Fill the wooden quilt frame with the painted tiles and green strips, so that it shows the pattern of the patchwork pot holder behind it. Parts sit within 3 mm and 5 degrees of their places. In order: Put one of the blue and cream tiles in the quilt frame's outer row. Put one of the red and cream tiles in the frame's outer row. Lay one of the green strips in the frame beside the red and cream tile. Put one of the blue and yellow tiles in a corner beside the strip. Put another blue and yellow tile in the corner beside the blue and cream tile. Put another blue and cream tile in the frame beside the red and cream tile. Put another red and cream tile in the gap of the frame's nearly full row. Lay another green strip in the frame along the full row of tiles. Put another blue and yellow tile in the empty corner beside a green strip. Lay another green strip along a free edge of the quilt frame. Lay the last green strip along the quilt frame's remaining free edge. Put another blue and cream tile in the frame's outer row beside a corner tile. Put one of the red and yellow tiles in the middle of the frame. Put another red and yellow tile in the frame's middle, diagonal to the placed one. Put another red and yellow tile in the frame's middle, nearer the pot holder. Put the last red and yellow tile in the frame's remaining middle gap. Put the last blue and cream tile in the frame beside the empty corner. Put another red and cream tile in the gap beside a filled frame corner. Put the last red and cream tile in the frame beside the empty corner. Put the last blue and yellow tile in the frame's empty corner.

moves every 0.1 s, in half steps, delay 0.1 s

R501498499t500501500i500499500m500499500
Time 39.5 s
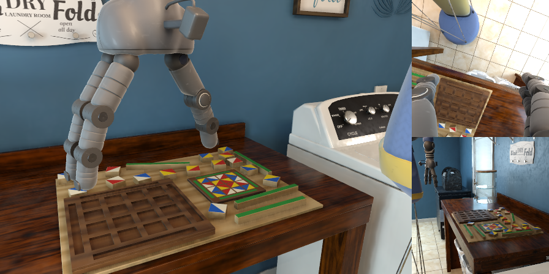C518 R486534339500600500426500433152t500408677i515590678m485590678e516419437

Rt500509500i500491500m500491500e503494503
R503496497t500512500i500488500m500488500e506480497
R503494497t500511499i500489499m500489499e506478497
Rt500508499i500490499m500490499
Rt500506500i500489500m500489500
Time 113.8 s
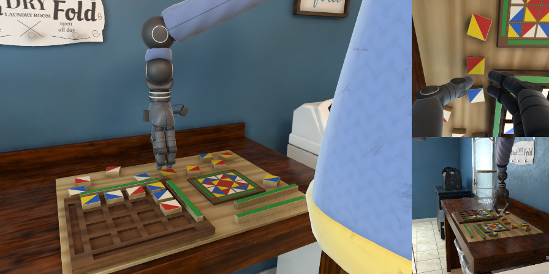C518 R470586467499600499541500409027t500475677i515524678m485524678e567450477

R572498587501506499500e566492517
R571496586e563496514
R569494587501504499500e557496511
R568502583501504499500e551504509
R562504578501506499500e549508509
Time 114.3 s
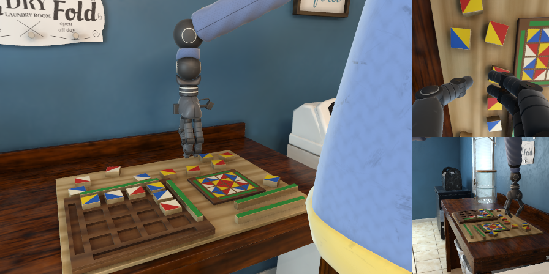C518 R489587490500600499538499407027t500475677i515524678m485524678e584448481

R556506567e540510507
R540504548e526504504
R524504527503502500500
R508498510
hold
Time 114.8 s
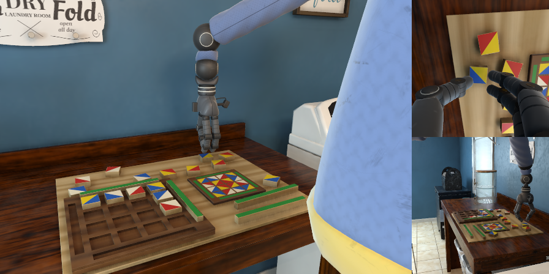C518 R502588506500600500535500406027t500475677i515524678m485524678e594448482

R501496496500500500500
R500496497
hold
R498500496
R498512493
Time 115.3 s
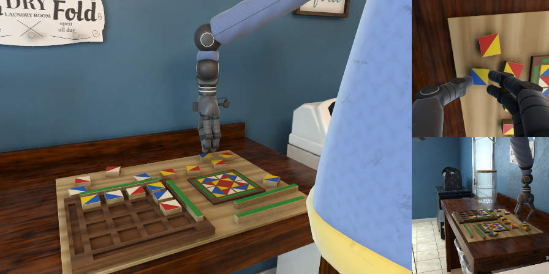C518 R502588506500600500535500406027t500475677i515524678m485524678e594449482

R497524492500498500500
R497526494
R497520497
hold
R501502496
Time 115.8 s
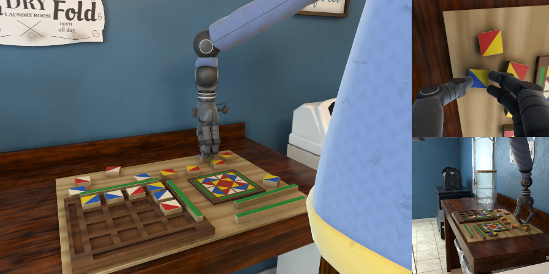C518 R501594506500600500535500406027t500475677i515524678m485524678e593452482

hold
hold
Rt500504500i500495500m500496500
Rt500505500m500495500
Ri500499500m500495500
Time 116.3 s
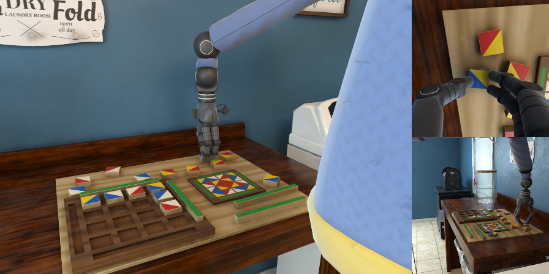C518 R501594506500600500535500406026t500475676i515523678m485523678e593452482

Rt500505500m500494500
Rt500502500m500494499
Rt500499500
Rm500493500
Rt500504499i500497499m500497499
R501502499t500507498i500495498m500495498
Rt500510497i500493498m500493497
